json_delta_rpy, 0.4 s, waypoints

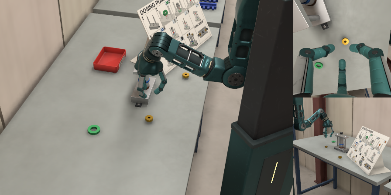R 280 228 129, 0 0 -100, -100 -7 0, 40, tips 0 -28 152, 25 14 153, -25 14 153. Base. Camera -834 789 1075, 70 -35 -62, -44 -90 1

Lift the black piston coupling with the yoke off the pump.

{"arm": {"position": {"x": 124.1, "y": -43.6, "z": 85.2}, "rotation": {"roll": -0.4, "pitch": 0.1, "yaw": -11.1}, "thumb": {"thumb_x": 0.0, "thumb_y": -0.1, "thumb_z": 0.0}, "index": {"index_x": 0.1, "index_y": -0.1, "index_z": 0.0}, "middle": {"middle_x": -0.2, "middle_y": -0.1, "middle_z": -0.1}}}
